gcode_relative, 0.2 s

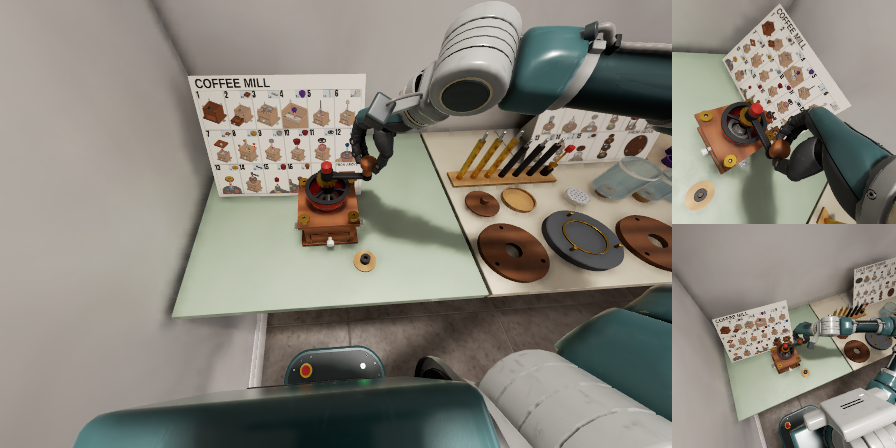R 451 -94 221, 0 1 -100, 87 50 1, 23, tips 14 28 124, 24 66 125, 6 66 125, -10 43 56, -22 41 51. Base. Camera 122 -8 517, 54 -3 -84, -7 -100 0

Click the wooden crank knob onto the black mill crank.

G91 G1 X0.1 Y-0.1 Z-6.3 A0.0 B0.0 C0.0 S7.7
M100 (thumb) -0.1 1.0 0.0
M100 (index) 0.0 -0.9 -0.1
